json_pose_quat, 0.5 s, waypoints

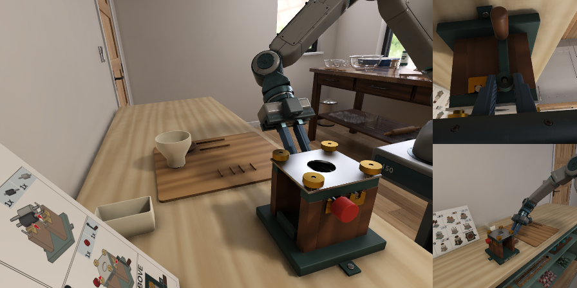R 533 -4 121, 1 70 -72, -100 3 1, 21. Base. Camera 824 374 342, -25 -89 -39, -95 30 -6
{"arm": {"position": [0.533, -0.004, 0.121], "rotation": [0.266, -0.644, 0.666, 0.266], "gripper": 0.021}, "base": [0.000, 0.000, 0.000]}

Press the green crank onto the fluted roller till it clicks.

{"arm": {"position": [0.534, 0.001, 0.121], "rotation": [0.266, -0.643, 0.667, 0.265], "gripper": 0.011}, "base": [0.000, 0.000, -0.001]}
